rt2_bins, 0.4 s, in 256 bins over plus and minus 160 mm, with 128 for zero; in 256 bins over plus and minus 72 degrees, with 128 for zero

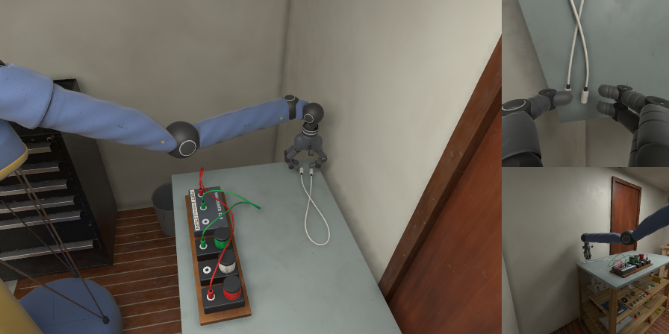R 812 -819 59, 2 1 -100, -44 90 0, 38, tips 0 -31 159, 15 29 160, -15 30 160. Base. Camera -282 -1120 1056, 66 33 -67, 47 -88 3

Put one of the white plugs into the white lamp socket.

0 126 129 122 128 128 128 208 128 133 128 128 124 128 128 124 128 128 128 128
